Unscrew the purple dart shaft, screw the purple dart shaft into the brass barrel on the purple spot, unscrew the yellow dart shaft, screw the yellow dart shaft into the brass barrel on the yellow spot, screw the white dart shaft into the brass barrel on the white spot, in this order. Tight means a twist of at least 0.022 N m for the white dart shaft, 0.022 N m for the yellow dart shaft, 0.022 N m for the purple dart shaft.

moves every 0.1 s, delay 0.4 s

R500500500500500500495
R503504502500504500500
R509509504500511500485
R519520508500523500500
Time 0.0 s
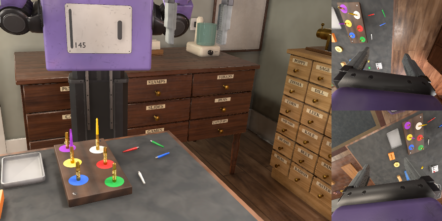C521 R416518386500600500597500523094e391463466 L515525408500600500597500523094e513465492

R530532512500537500485
R538542516500547500500
R543547518500553500485
R544548519500556500500e531507506
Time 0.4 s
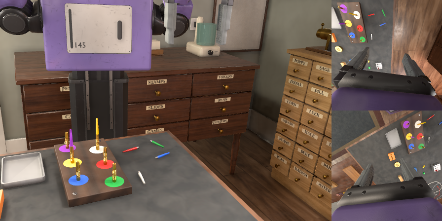C521 R418521387500600500599500511075e394462467 L515525408500600500597500523094e513465492

R544549519500557500486e518508498
R543549519500556499500e509508492
R543549519499554499493e510511489
R537547516499547500500e510513487
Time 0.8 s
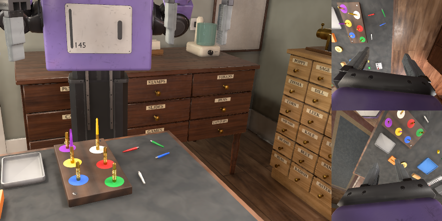C521 R433538393499600500586501450045e408464470 L515525408500600500597500523094e513465492

R530545513500536500500e509514485
R519538508500523499500e505512486
R509528504500511499500e501509488
R502516501e498505492
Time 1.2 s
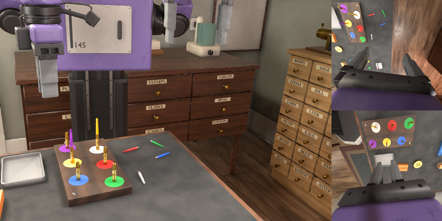C521 R449555399499600500536500407024e412468467 L515525408500600500597500523094e513465492

Re498502496
hold
R500500500
hold
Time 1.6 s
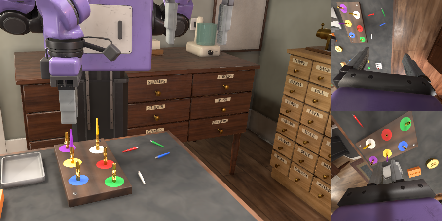C521 R454566401500600501516501401024e413471463 L515525408500600500597500523094e513465492

hold
hold
hold
hold
R500503500500504500500
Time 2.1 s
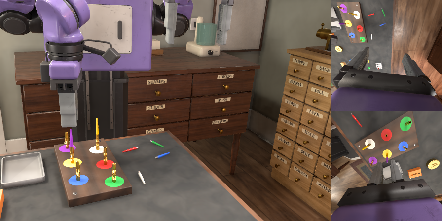C521 R454567401500600500516500401024e413472462 L515525408500600500597500523094e513465492

R500508500500507500495
R500516500500513500500
R500522500500517500497
R501524500500517500500
R500522500499515500500
R500515500499509500500e504506496
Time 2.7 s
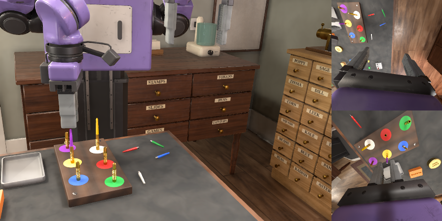C521 R454569401500600500511500401019e414473461 L515525408500600500597500523094e513465492

R500509500500505500500e499503495
Re497501496
R500501500500500500484
hold
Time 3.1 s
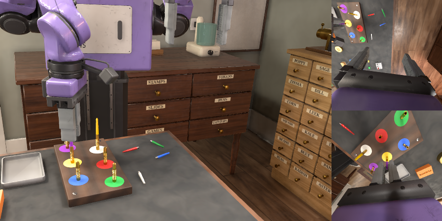C521 R454576400500600500493500400016e417476461 L515525408500600500597500523094e513465492

hold
hold
R500499501500496500500
R500499501500475500500
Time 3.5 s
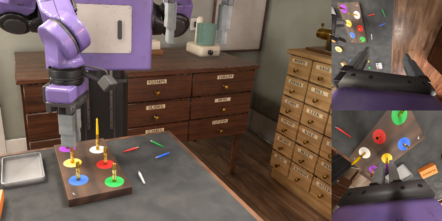C521 R454579400500600500488500401005e417476459 L515525408500600500597500523094e513465492

R500499501500452500500
R500499501500435500500e475502483
R500499501501430500500
R500499501501428500500
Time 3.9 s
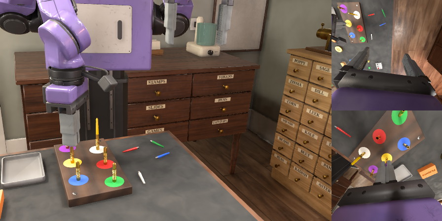C521 R454579400500600500492500400004e416476459 L515525408500600500597500523094e513465492

R500499501501428500500
R500500501501429499500
R500500501501429500500e472512480
R500500501501429500500
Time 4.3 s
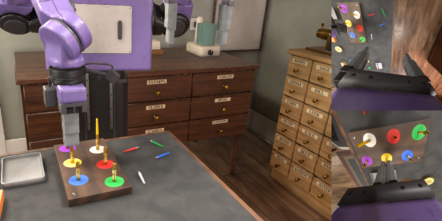C521 R454579400499600499556500417004e410477455 L515525408500600500597500523094e513465492

R500500501501429500500
R500500501501429500500
R500500501500429500500e477519484
R500500501500429500500
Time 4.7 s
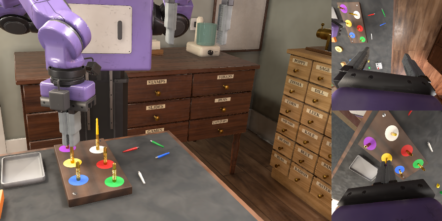C521 R454579400500600500600500492004e401480449 L515525408500600500597500523094e513465492

R500500501501429500500
R500500501501429500500e482523487
R500500501501429500500
R500500501500429500500
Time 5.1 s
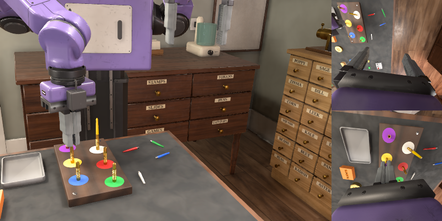C521 R454579400499600499560501580004e390487442 L515525408500600500597500523094e513465492

R500500501500428500500e486523490
R500500501500428500500
R500500501501429500500
R500500501501429500500e491522493
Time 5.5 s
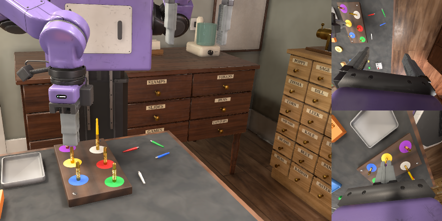C521 R454579400499600500475500597004e384495438 L515525408500600500597500523094e513465492

R500500501501429499500
R500500501500429499500
R500500501500433499500e493521495
R500500501500454500500
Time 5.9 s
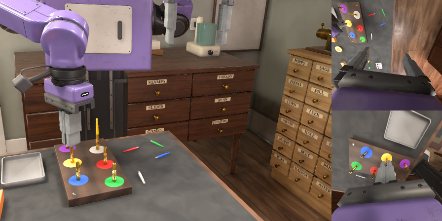C521 R454579400499600500409499541004e380503435 L515525408500600500597500523094e513465492

R500500501501477500500
hold
R500500501500499500500
hold
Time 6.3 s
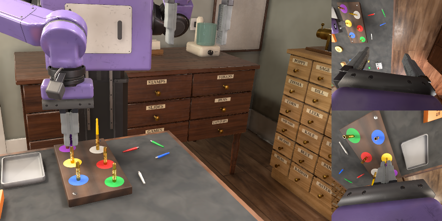C521 R454578400500600500410500457004e377510433 L515525408500600500597500523094e513465492

R500500501500500500512
hold
hold
hold
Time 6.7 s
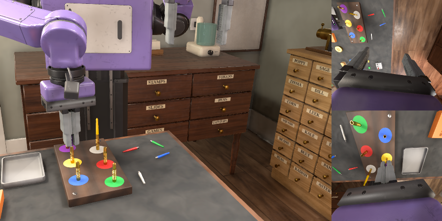C521 R454578400500600500415500447004e377510433 L515525408500600500597500523094e513465492

R500500500500505500500
R500500500500525500500
R500499500500549500500e504486503
R500499500500565500500
R500499500500570500500e507480505
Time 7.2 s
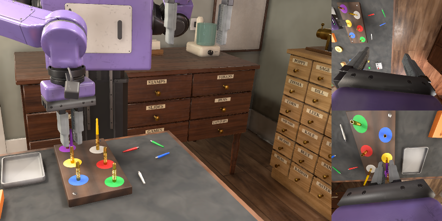C521 R454579401500600500415500447016e377510433 L515525408500600500597500523094e513465492

R500499500500571500500
R500500500500571500500e509480506
R500500500500572500500
R500500500500571500500
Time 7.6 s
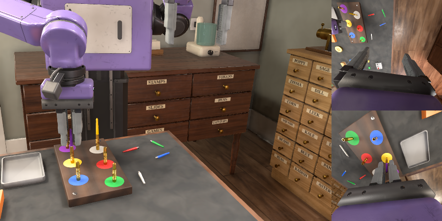C521 R454579400500600500400500504016e379504434 L515525408500600500597500523094e513465492

R500499500500571500500e513479509
R500499500500571500500
R500499500501571500500
R500499500500571500500e517480512
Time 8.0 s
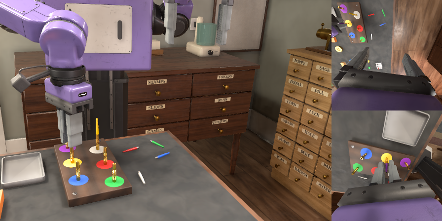C521 R454579401500600500441500581016e383496437 L515525408500600500597500523094e513465492

R500499500500571500500
R500500500500571500500
R499500500500572500500e520483515
R500500500500572500500
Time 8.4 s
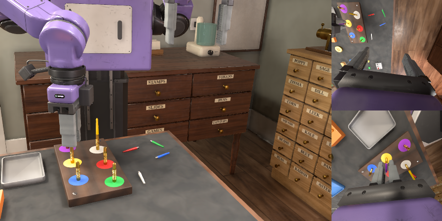C521 R454578400500600500526500597016e389489441 L515525408500600500597500523094e513465492

R500499500500571500500
R500499500500571500500
R500499500500571500500e523489516
R500500500500571500500
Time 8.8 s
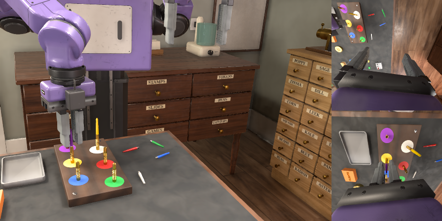C521 R454579400500600500592500539016e396482446 L515525408500600500597500523094e513465492

R500500500500571500500
R500500500500571500500
R500499500499571500500
R500500500499567500484e521498516
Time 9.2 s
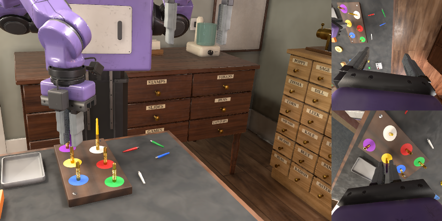C521 R454578400500600500588500453016e405478452 L515525408500600500597500523094e513465492

R500500500500546500500
R499500501500522500500
hold
R499500501500496500500
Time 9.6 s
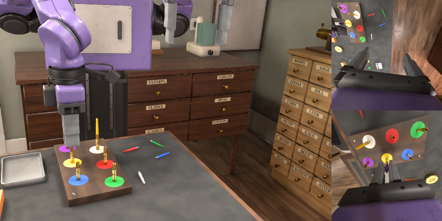C521 R454578400500600500529500404016e413477457 L515525408500600500597500523094e513465492

R499500501500475500500
R499500501500451500500
R499500501500434500500
R499500501501429500500
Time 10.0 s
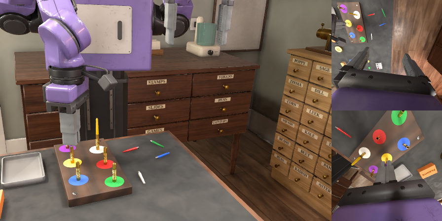C521 R454578400500600500488500401004e416476459 L515525408500600500597500523094e513465492

R500501501501428501500e473507479
R500501501501428500500
R500501500501428500500
R500501500501428500500
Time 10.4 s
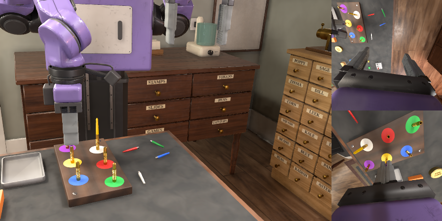C521 R454578400500600499535499406004e412476457 L515525408500600500597500523094e513465492

R500501500500428500500
R500501500500428500500e474517482
R500501500501428500500
R500501500501428500500
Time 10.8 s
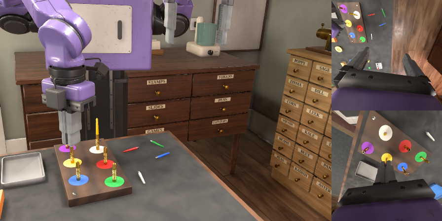C521 R454578400500600500598500480004e400480448 L515525408500600500597500523094e513465492

R500501501501429500500
R500501501500429499500e480521486
R500501501500429500500
R500501501501428500500e482524487
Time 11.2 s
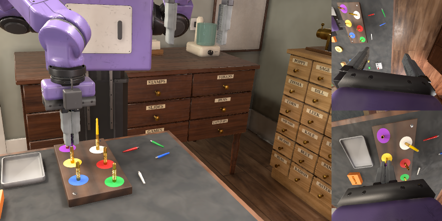C521 R454578400499600500583501556004e394484444 L515525408500600500597500523094e513465492

R500501501501428500500
R500501501501428500500e486525489
R500501501500428500500
R500501501500428500500
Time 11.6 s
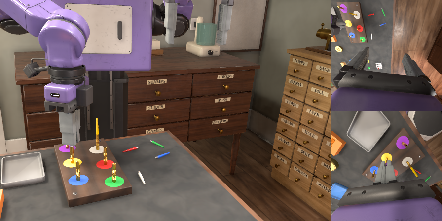C521 R454578400500600499498501600004e385493439 L515525408500600500597500523094e513465492

R500501501501428500500e490523493
R500501501501429500500
R500501501501429500500e492524494
R500501501501433499500
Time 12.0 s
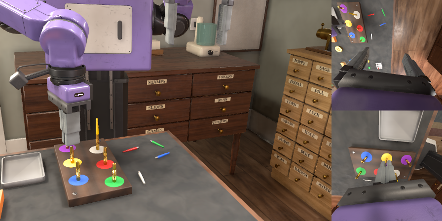C521 R454578400499600499420500560004e381501435 L515525408500600500597500523094e513465492

R500501501501453500500
R500501501500477500500
R500501501500493500500
hold
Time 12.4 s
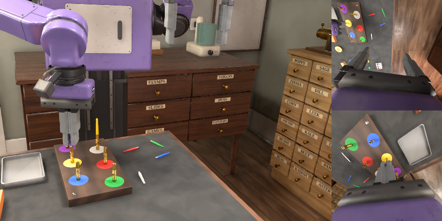C521 R454578400500600500403499476004e378509433 L515525408500600500597500523094e513465492

hold
R499501501500500500512
hold
hold
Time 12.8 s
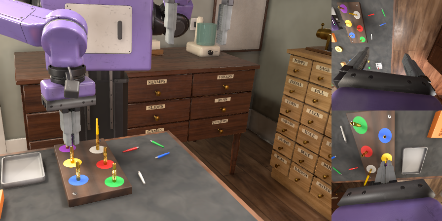C521 R454578400500600499415500447004e378510433 L515525408500600500597500523094e513465492

hold
R501500500500505500500
R501499500500525500500e502495501
R500498501500549500500
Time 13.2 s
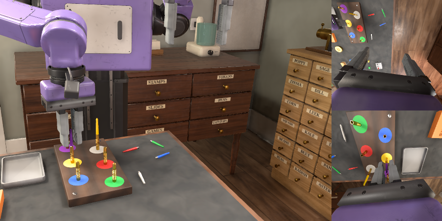C521 R454578400500600500415500447016e377510433 L515525408500600500597500523094e513465492

R500498501500565500500
R500499500500571500500e507480505
R500499500500571500500
R500500500500571500500
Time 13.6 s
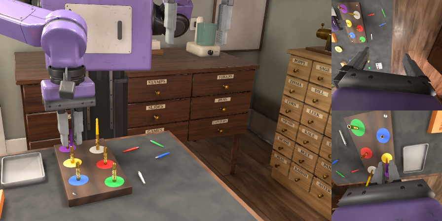C521 R454578400500600500404500472016e378508433 L515525408500600500597500523094e513465492

R500499500500571500500e510479507
R500500500500571500500
R500499500500572500500
R500500500500571500500e513479510
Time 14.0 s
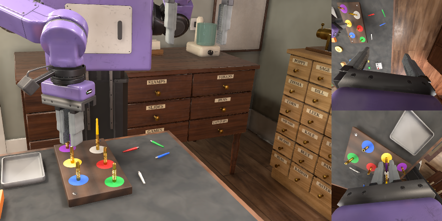C521 R454578400500600500418500557016e381500436 L515525408500600500597500523094e513465492

R500499500500571500500
R500500500500571500500
R500499500500572500500e517481513
R500499500500571500500
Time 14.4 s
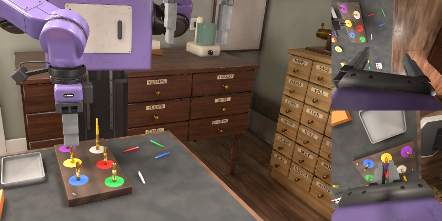C521 R454578400500600500493500600016e386492439 L515525408500600500597500523094e513465492

R500499500500571500500
R500500500500571500500
R500500500500571500500e522485516
R500500500500571500500
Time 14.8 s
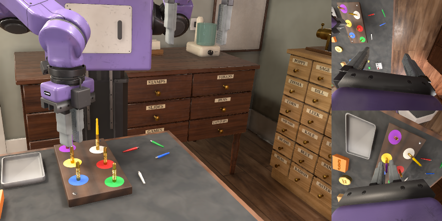C521 R454578400500600500566500575016e391487442 L515525408500600500597500523094e513465492

R500500500500571500500
R500499500499571500500e524490518
R500499500499571500500
R500500500500571500500
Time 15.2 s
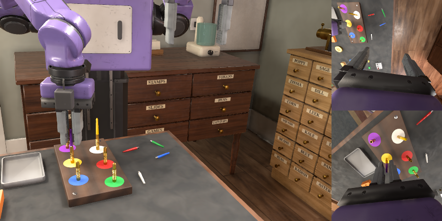C521 R454578401500600500600500496016e399481447 L515525408500600500597500523094e513465492

R499500500500571500500
R500500500500567500484
R500499500500546500500
R500500501500522500500
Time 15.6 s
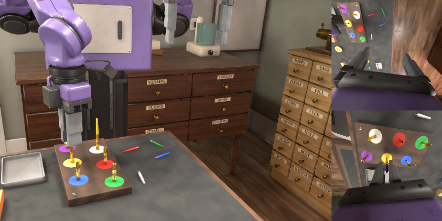C521 R454578400500600500550500413016e410477455 L515525408500600500597500523094e513465492

hold
R500500501499496500500
R500499501500475500500e488499492
R500498501500451500500
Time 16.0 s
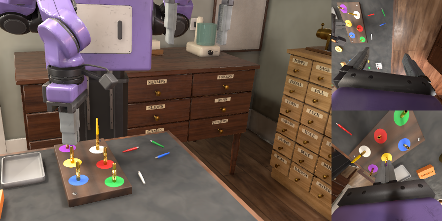C521 R454578400500600500490500400004e416476459 L515525408500600500597500523094e513465492

R500498501501435500500
R500497501501429500500
R500497501501429500500e472506481
R500497501501428500500
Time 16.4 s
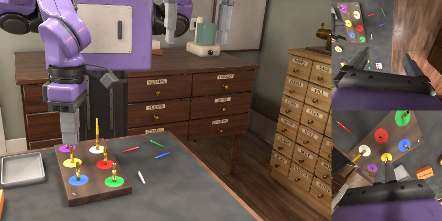C521 R454578400499600499515499401004e414476458 L515525408500600500597500523094e513465492

R500497501501428500500
R500497501501428499500
R500497501501429499500e473514481
R500497501500429500500
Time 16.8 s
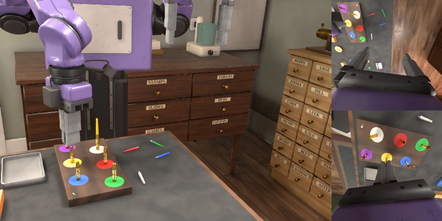C521 R454578400499600500586500449004e405478452 L515525408500600500597500523094e513465492

R500497501500429500500e475518483
R500497501500429500500
R500497501501429500500
R500497501501429500500e480520487
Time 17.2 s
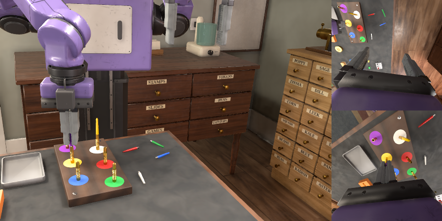C521 R454578400500600500593500536004e395482446 L515525408500600500597500523094e513465492

R500497501500429500500
R500497501500429499500
R500497501500429499500e484521490
R500497501500429500500
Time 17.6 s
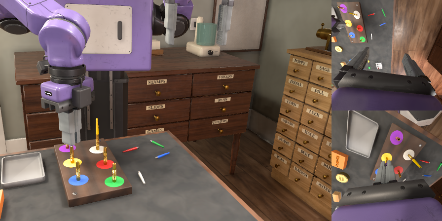C521 R454578400500600500541500591004e390488442 L515525408500600500597500523094e513465492

R500497501500429500500e488523491
R500497501500429500500
R500497501500429499500
R500497501500429499500e491521494
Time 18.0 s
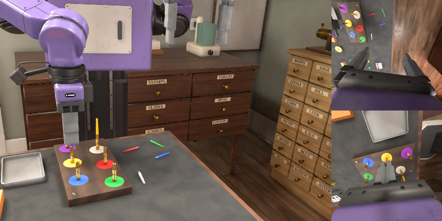C521 R454578400500600500444500583004e382497437 L515525408500600500597500523094e513465492

R500497501500429500500
R500497501500433500500
R500497501500453500500e497514497
R500498501500477499500
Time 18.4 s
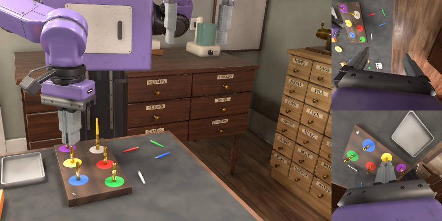C521 R454578400500600500402500520004e380503435 L515525408500600500597500523094e513465492

hold
hold
hold
R500498501500500500512
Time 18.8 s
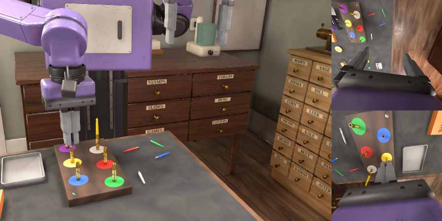C521 R454578400500600500415500448004e377511433 L515525408500600500597500523094e513465492

hold
hold
hold
R500501500500514500500
R500502500500537500500
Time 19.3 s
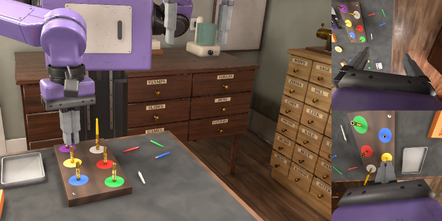C521 R454578400500600500415500447016e377511433 L515525408500600500597500523094e513465492

R500501500500558500500e506484503
R500500501500568500500
R500500500500571500500
R500500500500572500500e509479506
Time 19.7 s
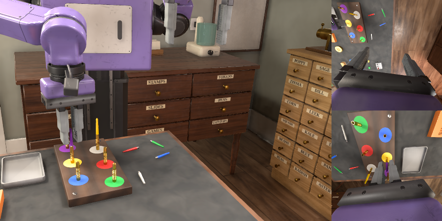C521 R454577400500600500413500451016e377510433 L515525408500600500597500523094e513465492

R500500500501572500500
R499499500501571500500
R500499500500571500500e512479508
R500499500500571500500
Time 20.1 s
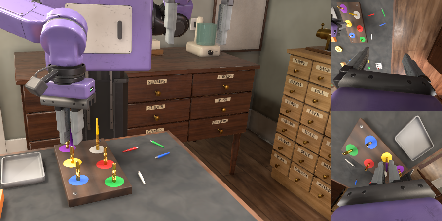C521 R454578401500600500407500537016e380501435 L515525408500600500597500523094e513465492

R500500500500571500500
R500500500500571500500e516480511
R500500500500571500500
R500499500500571500500
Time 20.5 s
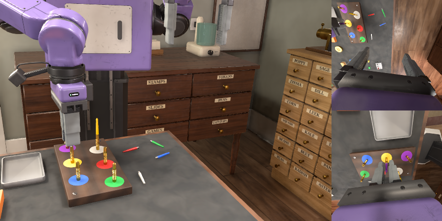C521 R454578401500600500471500596016e384494438 L515525408500600500597500523094e513465492

R500499500500571500500e520482514
R500499500500571500500
R500500500501572500500
R499500500500572500500
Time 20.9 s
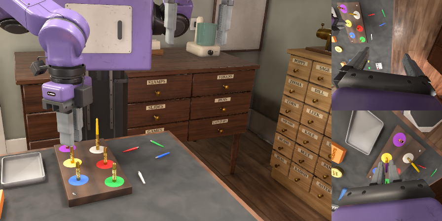C521 R454578400500600500557500582016e391486442 L515525408500600500597500523094e513465492

R500499500500571500500e523487517
R500499500500571500500
R500500500500571500500
R500500500500571500500
